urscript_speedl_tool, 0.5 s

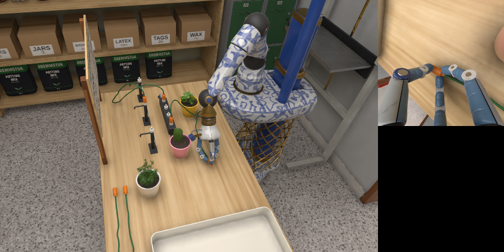R 129 929 730, 8 87 -49, -14 50 86, 18, tips 0 -26 146, 12 3 145, -13 4 145. Base. Camera 953, 3 71 70, 100 -5 0

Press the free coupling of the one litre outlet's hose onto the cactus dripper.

speedl(in_tool([-0.001, -0.023, -0.042, 0.00, 0.00, 0.00]), a=5)
rq_move(249)
set_thumb([0.000, 0.000, 0.000])
set_index([0.000, 0.000, 0.000])
set_middle([0.000, 0.000, 0.000])
set_base([0.000, 0.000, 0.000])
